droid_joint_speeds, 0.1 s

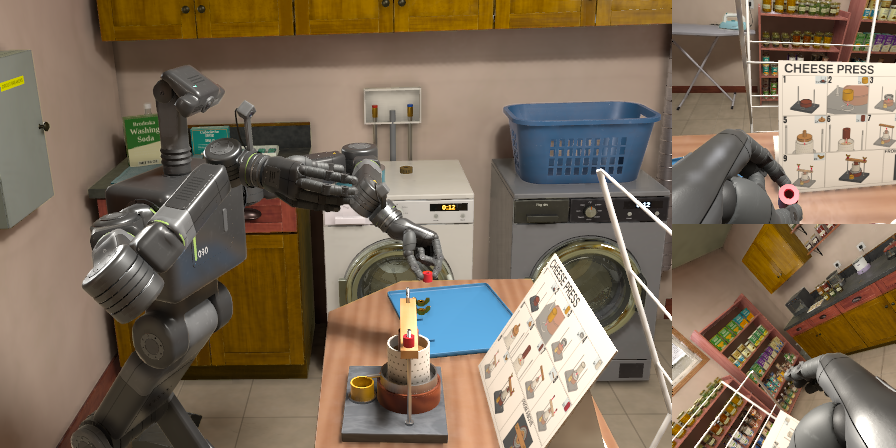R joints 98 50 -59 131 -145 93 -30, 475 -160 524, 80 57 -16, 59 -81 4, 96, tips 15 -12 123, 21 106 124, 4 106 125, -13 107 122, -28 104 102. L joints 91 57 -91 123 41 -66 125, 511 163 225, 36 -53 -77, -83 -56 0, 7, tips 15 -32 124, 15 -63 125, 7 -45 63, -10 -43 56, -22 -41 50. Torso joints 347. Base. Camera 1035 -1310 874, -42 85 -32, 90 44 -3

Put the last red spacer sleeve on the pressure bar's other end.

[0.02, -0.01, 0.01, -0.02, 0.02, 0.01, -0.01, 0.00, 0.000, 0.000, 0.000, 0.000, 0.000, 0.000, 0.000, 0.000, 0.000, 0.000, 0.000, 0.000, 0.000, 0.000, 0.000, 0.22, -0.26, 0.08, -0.14, 0.52, 0.29, -0.57, 1.00, 0.000, 0.000, 0.000, 0.000, 0.000, 0.000, 0.000, 0.000, 0.000, 0.000, 0.000, 0.000, 0.000, 0.000, 0.000, -0.009, 0.000, 0.000, 0.00]
